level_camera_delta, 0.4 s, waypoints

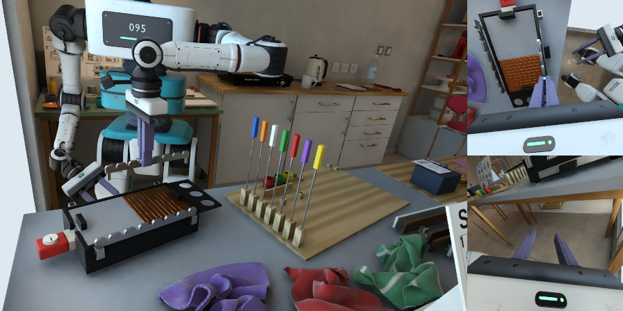R -310 566 828, 83 39 -39, -54 43 -73, 50. L -185 329 701, -2 100 2, -64 -3 77, 5. Base. Camera 1241, 4 38 92, 99 -11 0

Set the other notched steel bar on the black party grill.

R500500500 L437532463497500498495
